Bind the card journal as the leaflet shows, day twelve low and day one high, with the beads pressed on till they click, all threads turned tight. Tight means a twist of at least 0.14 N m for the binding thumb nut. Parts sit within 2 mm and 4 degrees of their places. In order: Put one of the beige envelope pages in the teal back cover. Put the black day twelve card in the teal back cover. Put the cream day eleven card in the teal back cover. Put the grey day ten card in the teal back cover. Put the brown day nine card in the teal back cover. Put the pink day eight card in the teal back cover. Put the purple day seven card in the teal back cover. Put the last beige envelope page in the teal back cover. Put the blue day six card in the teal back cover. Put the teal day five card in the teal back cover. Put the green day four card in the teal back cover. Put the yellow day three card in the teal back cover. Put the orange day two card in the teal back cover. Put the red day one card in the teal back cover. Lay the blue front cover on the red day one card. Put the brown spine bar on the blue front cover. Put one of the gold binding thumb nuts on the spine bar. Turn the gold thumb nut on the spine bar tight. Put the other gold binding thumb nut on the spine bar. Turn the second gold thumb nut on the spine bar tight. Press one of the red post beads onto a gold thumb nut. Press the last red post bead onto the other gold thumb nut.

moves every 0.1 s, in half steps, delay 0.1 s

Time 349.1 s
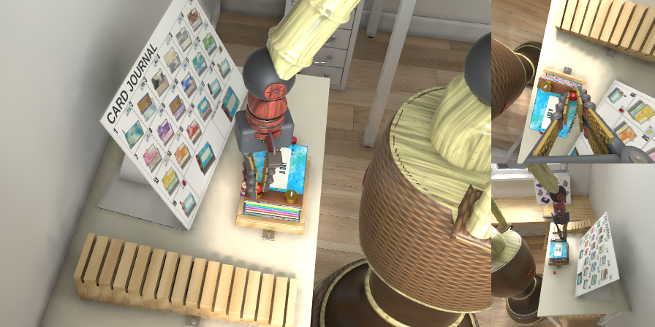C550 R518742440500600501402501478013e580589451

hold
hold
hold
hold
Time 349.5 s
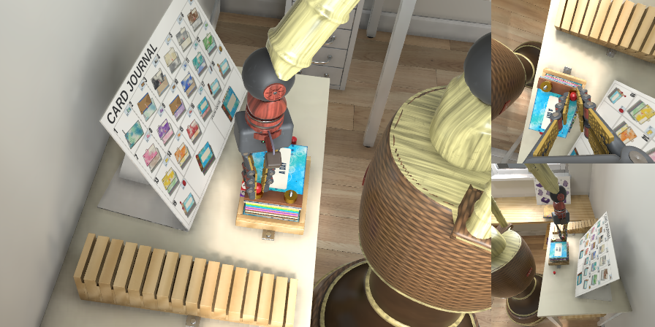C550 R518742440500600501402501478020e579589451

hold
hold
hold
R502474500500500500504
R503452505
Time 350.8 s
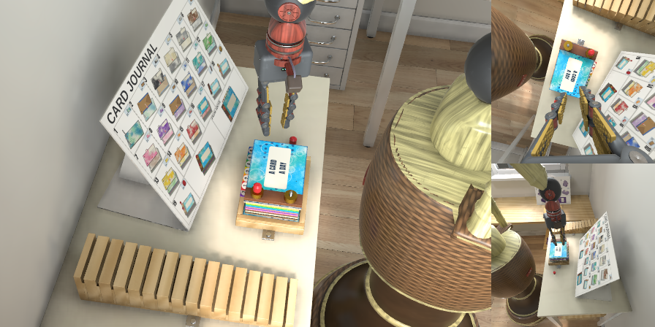C550 R528726471500600499402500478028e598581462

R544556586
R543576575
R539590557502500499500
R532590543
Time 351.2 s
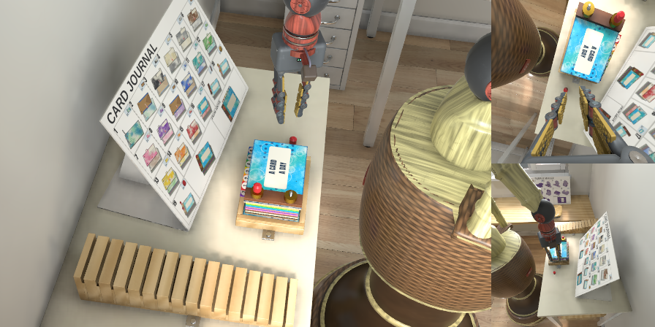C550 R536741487500600499402499478028e591585469

R524572527
R516548517502500500500
R509524506
hold
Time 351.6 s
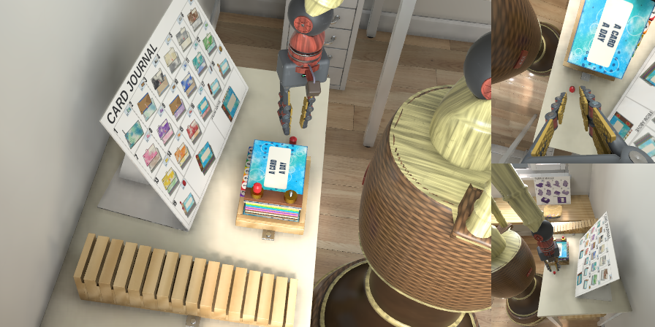C550 R539753491500600499402500478028e583591474

R502498500
hold
hold
hold
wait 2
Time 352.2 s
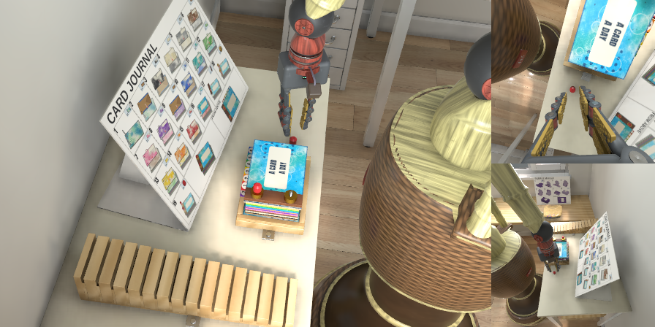C550 R539753491500600500402500478028e583591473

hold
R504514501
R504530501
R504540499
R502538500
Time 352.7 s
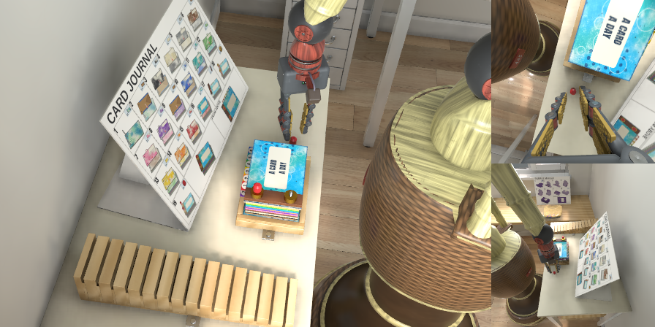C550 R539759491500600500402500478028e578594475

R504532499
R504524501
R504512501
hold
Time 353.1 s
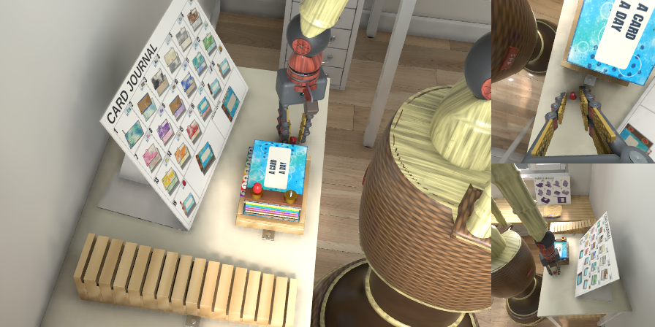C550 R539764491500600500402500478028e574598477

hold
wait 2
R502498500500500500473
hold
hold
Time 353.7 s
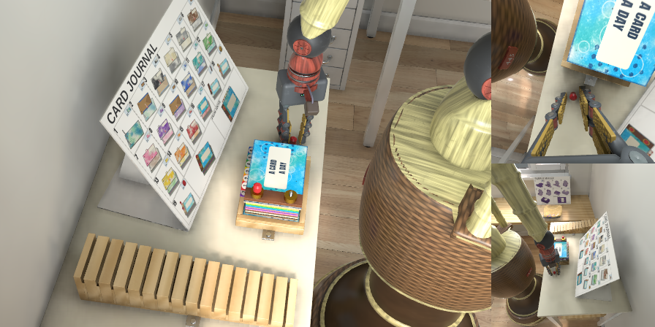C550 R539764491500600500402500478028e574598477

hold
hold
hold
hold
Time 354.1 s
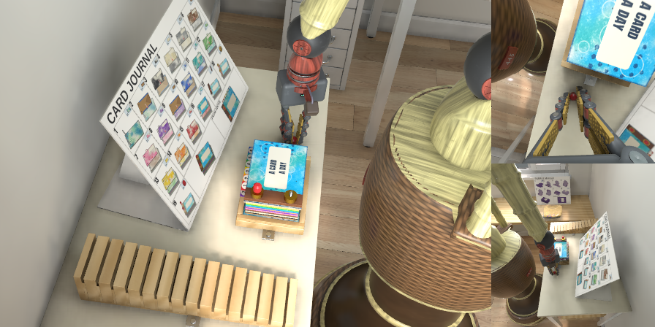C550 R539765491500600500402500478014e573598477

hold
hold
hold
R502478500
R504458501
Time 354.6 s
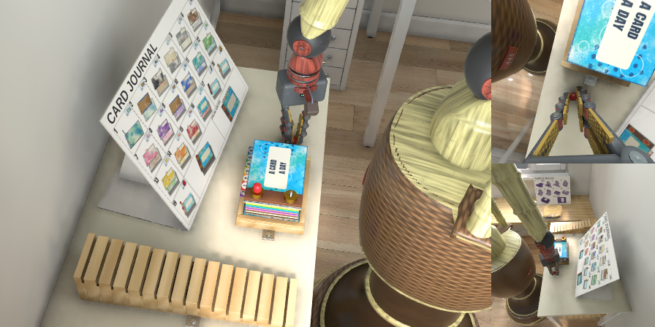C550 R539764491500600500402500478014e574597477

R504438499
R503430495
R503416482
R500408467
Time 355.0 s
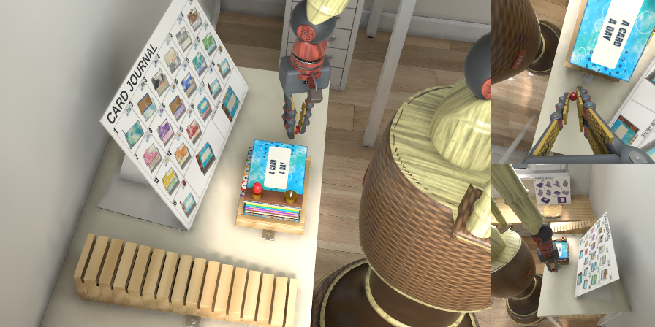C550 R539752490499600500402499478014e587588471

R498416442
R494434418498502500500
R489456398498504500500
R488470385496504499500
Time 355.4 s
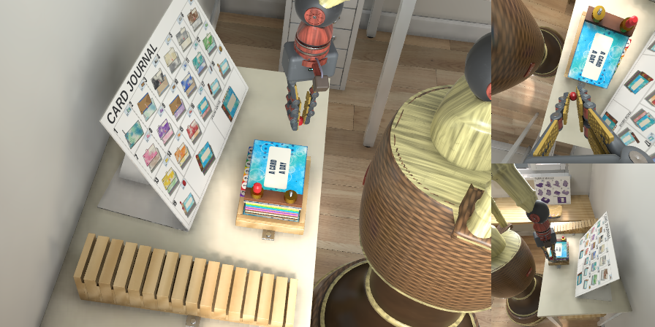C550 R538736476499600501402499479014e600582462

R487480381496506499500
R489482382
R491488388496506501500
R493492399
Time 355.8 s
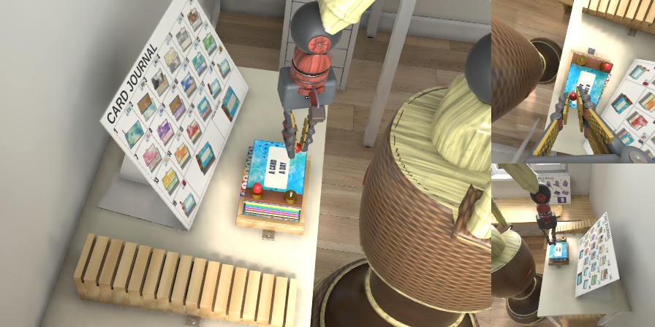C550 R536732451500600502402500483014e601581456

R494500426
R497506454496502499500
R499506479
hold
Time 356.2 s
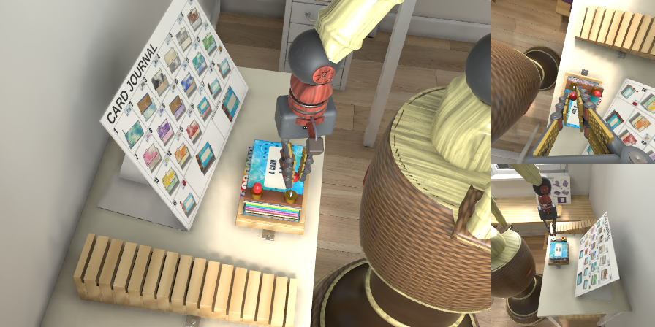C550 R534733438500600501401500485014e597582453

hold
hold
hold
hold
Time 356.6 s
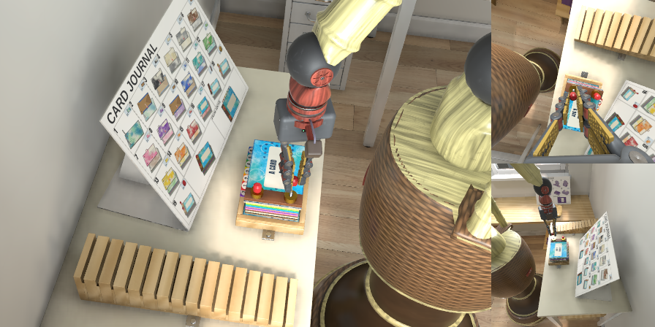C550 R534733437500600500401500485014e597582453

hold
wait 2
R502514500
R502530500502500500500
R502534500
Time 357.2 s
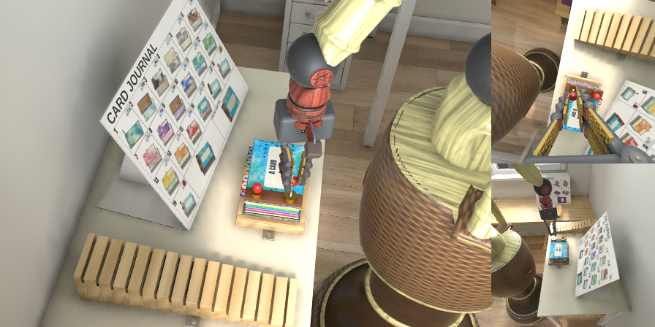C550 R534735437500600500401500485014e594583452

R502526500501500502500
R502518500
R504516501
R504516501
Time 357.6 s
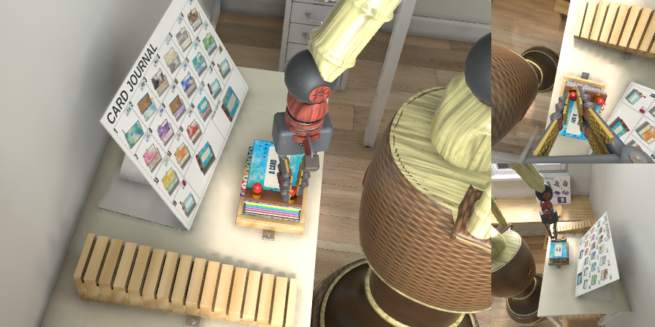C550 R534741437500600501401500485014e590585451

R502512500
R502510500
R502508500
R502500500
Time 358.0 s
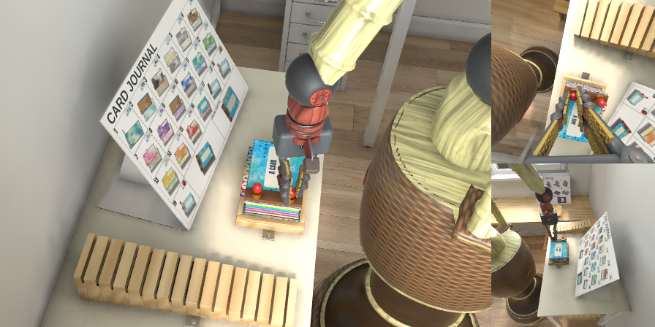C550 R534742437499600501401499485014e589586451

R502492500
R502490500
hold
R504490501
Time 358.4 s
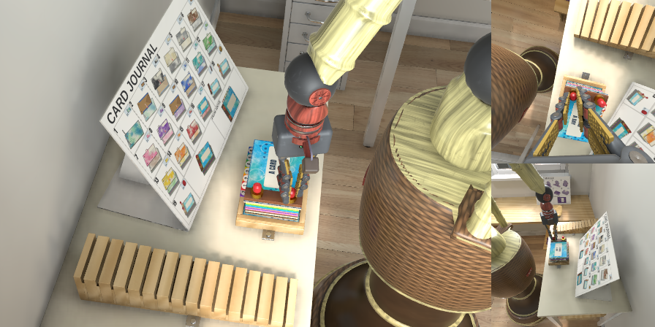C550 R534742437500600501401500485013e590585451

hold
hold
R502494500
R502496500500500500510
R502498500
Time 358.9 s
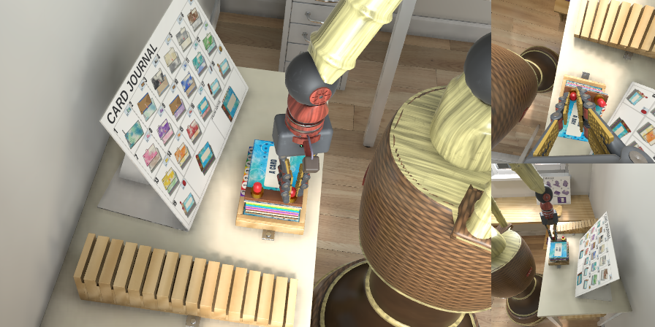C550 R534741437500600501401500485013e590585451

hold
hold
hold
hold
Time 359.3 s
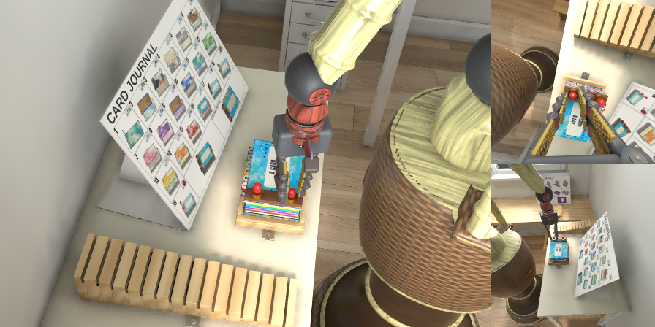C550 R534742437500600501401500485024e590585451

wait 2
R502462499500500500516
R504432499500500500536
R508428500
R516444502
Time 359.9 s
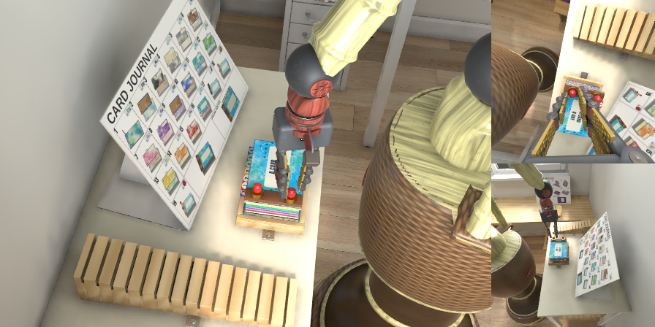C550 R534733437499600501401499485024e599582453

R518444501
R518436501
R518440501
R516452502
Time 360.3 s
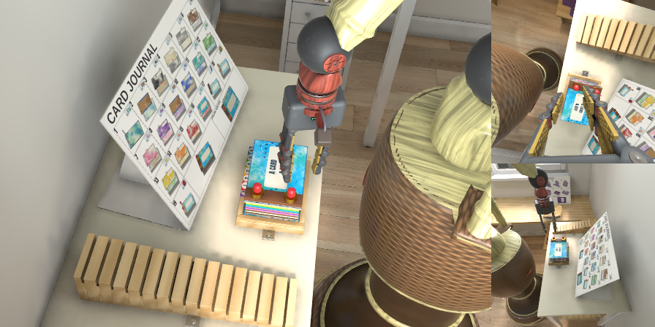C550 R537721437499600501401499485052e611578457

R510472502
hold
R502498500
hold
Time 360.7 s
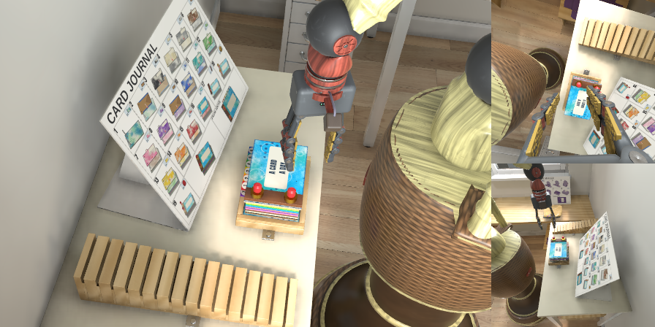C550 R539717437499600501401500485060e614578457

hold
hold
hold
hold
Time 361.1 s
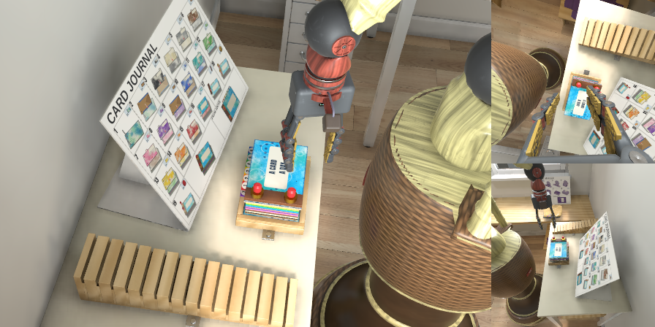C550 R539717437500600501401500485060e614578457

hold
hold
hold
hold
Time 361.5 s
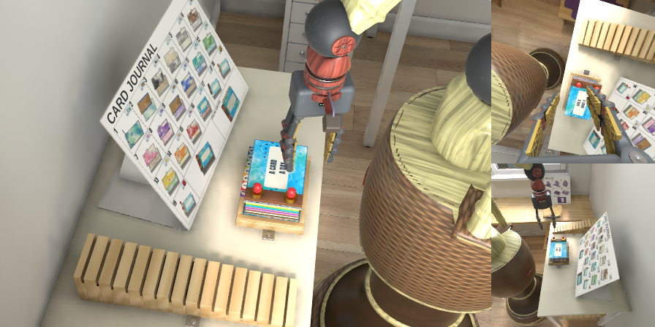C550 R539717437500600501401500485060e614578457

hold
hold
hold
hold
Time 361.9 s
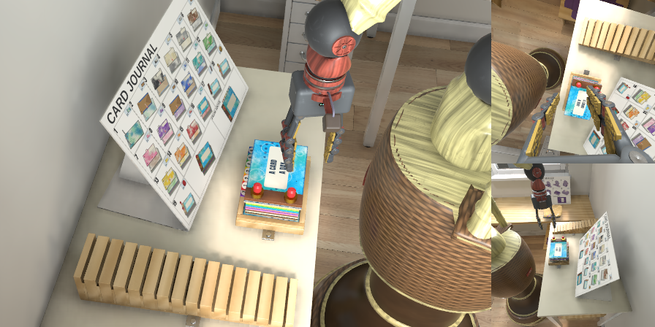C550 R539717437500600501401500485060e614578457

done
